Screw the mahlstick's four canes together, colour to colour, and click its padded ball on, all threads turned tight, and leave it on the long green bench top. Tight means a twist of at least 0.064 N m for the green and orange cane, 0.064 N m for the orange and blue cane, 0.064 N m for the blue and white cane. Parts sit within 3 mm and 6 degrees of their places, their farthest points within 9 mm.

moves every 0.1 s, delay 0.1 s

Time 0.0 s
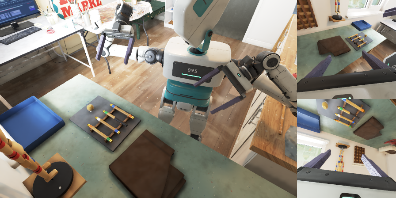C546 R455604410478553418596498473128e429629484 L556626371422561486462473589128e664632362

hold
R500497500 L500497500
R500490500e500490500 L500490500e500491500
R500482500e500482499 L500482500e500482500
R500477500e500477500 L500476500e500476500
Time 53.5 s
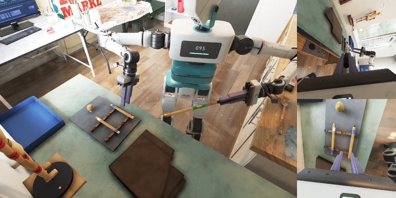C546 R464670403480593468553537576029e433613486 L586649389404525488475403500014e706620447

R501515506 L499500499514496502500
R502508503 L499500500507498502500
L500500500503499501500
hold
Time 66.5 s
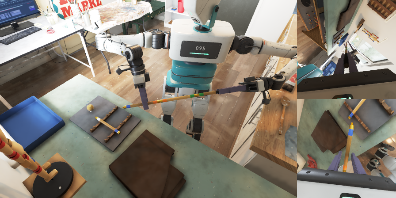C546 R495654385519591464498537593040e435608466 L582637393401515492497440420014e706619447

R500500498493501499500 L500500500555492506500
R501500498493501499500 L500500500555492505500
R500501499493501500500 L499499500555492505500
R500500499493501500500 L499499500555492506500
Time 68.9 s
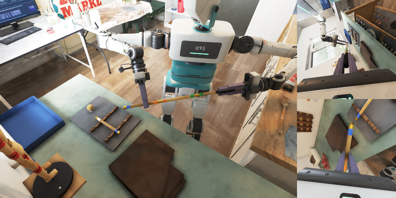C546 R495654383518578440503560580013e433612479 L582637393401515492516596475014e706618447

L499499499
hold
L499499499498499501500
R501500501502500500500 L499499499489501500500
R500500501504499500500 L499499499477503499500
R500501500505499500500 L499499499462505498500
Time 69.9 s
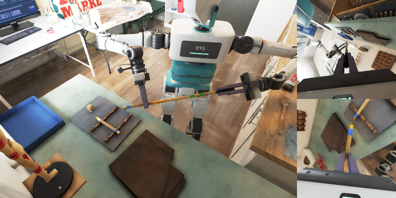C546 R495654384519585450501551586013e434611474 L582637393401515492514543411014e706618447

R500501501508499500500 L499499499445508497500
R500501501507499500500 L499499500445508497500
R500500501507499501500 L499499500445508497500
R500500501507499501500 L499499500445508497500
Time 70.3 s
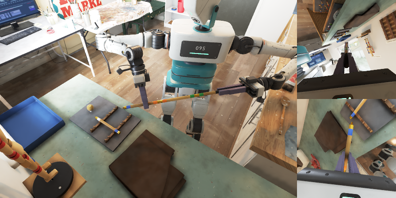C546 R495655384519590461499540591013e435610468 L582637393402515492502463407014e706619447

R500500501507499500500 L499499499445508497500
R500501501507499501500 L499499499445508497500
R500501501508499501500 L499499500445508497500
R500501501508499500500e505493487 L499499500445508497500
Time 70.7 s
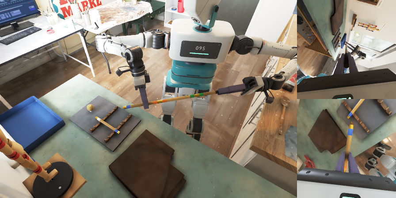C546 R495655385518594471497530595013e436608462 L582637393401515492489407464014e706619447

R500501501507499501500 L498499500445508497500
R500500502507499501500 L499499500445508497500
R501500502507499501500 L499499500445508497500e498515501
R500500501507499501500 L499499499445508497500e497521501
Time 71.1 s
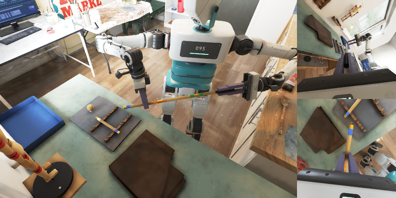C546 R495655385518597482495519598013e438606457 L582637393401515492483412545014e706621447

R501500501507499500500 L499499499445508496500e496527502
R501501501508499501500 L499499500445508496500
R501500501508499501500 L499500500445508497500
R501500502507499501500 L499500500445508497500
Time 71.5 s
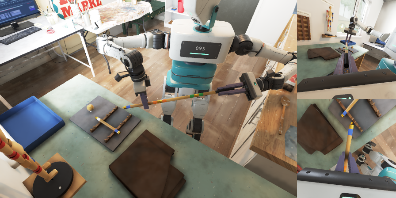C546 R495655386517598494493507600013e441605451 L582636393401515492488476596014e704631448

R501500502507499501500 L499500500446508497500
R500500502507499500500 L499500500446508497500
R500500501507499500500 L498500500445507497500
R500500501508499501500 L498499500445507496500
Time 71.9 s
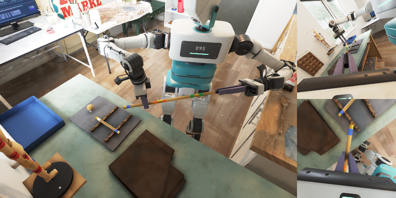C546 R495655387516599505492497600013e444604446 L582637393401514492501554584014e700646450

R501500501507499501500 L499499500447507497500
R501500501506499500500 L499500499456506498500e486519500
R501500501504499500526 L499499499469504498500e491511499
L499499500483502500500
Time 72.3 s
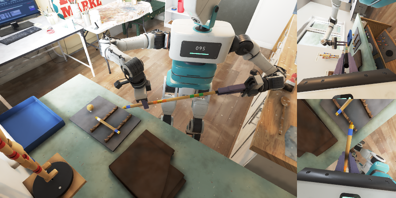C546 R495655387515598515490486599013e447603440 L582637393401515493513596524014e692659450

hold
R501500500500500500500
R500500500
hold
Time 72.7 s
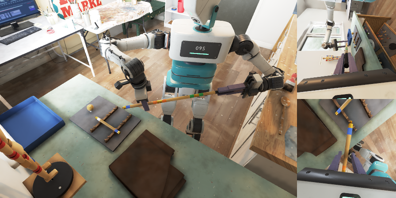C546 R495655387515598516490486598039e447603440 L581637393401514492512598518014e691660450

L500499500500500500500
hold
hold
hold
